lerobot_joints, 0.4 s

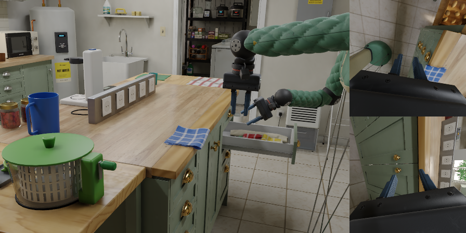R joints 7 37 -52 128 -14 -57 -39, 569 -54 910, 80 29 -52, 49 17 85, 58. L joints 74 95 -86 125 85 -80 -60, 509 575 1110, 0 0 -100, 100 0 0, 28. Torso joints 856. Base. Camera 348 1647 1400, 32 -90 -28, -94 -34 2
{"right_j1.pos": 6.9, "right_j2.pos": 37.3, "right_j3.pos": -51.8, "right_j4.pos": 128.4, "right_j5.pos": -14.3, "right_j6.pos": -57.4, "right_j7.pos": -38.8, "right_grip.pos": 53, "left_j1.pos": 74.4, "left_j2.pos": 95.2, "left_j3.pos": -85.5, "left_j4.pos": 124.5, "left_j5.pos": 84.7, "left_j6.pos": -80.0, "left_j7.pos": -59.9, "left_grip.pos": 26, "t1.pos": 855.5, "forward.pos": 0.0, "left.pos": 0.0, "turn_left.pos": 0.0}

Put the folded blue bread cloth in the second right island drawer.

{"right_j1.pos": 6.9, "right_j2.pos": 26.2, "right_j3.pos": -55.0, "right_j4.pos": 123.3, "right_j5.pos": -26.4, "right_j6.pos": -55.0, "right_j7.pos": -38.5, "right_grip.pos": 53, "left_j1.pos": 74.4, "left_j2.pos": 95.2, "left_j3.pos": -85.5, "left_j4.pos": 124.6, "left_j5.pos": 84.7, "left_j6.pos": -80.1, "left_j7.pos": -59.8, "left_grip.pos": 26, "t1.pos": 855.6, "forward.pos": 0.0, "left.pos": 0.0, "turn_left.pos": 0.0}
